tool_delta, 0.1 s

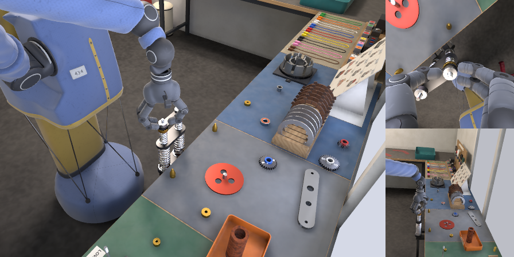R -77 640 708, -1 100 0, -97 -1 -25, 31, tips 0 -27 159, 15 26 161, -15 26 160. Base. Camera 782, 2 68 73, 100 -3 0

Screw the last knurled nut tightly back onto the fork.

R499500500501500452500t500500500i500500500m500500500 B500500500
